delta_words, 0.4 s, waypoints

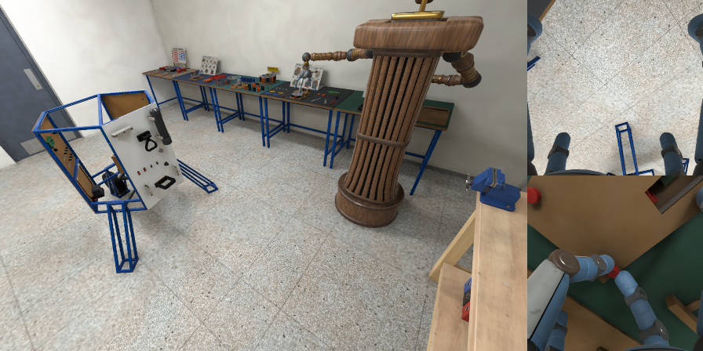R 1272 885 2067, 2 100 -5, 60 3 80, 8, tips 0 -15 178, 117 0 176, 1 12 176, -115 0 177. L 376 717 2360, 0 100 0, 81 0 -58, 195, tips 0 110 179, 110 0 179, 0 -110 179, -110 0 179. Base. Camera 1759, -4 61 79, 100 7 0

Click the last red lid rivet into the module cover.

R down 1 tipaway 0 close 8t500503498i499500501m500496498r499500500 B500500500
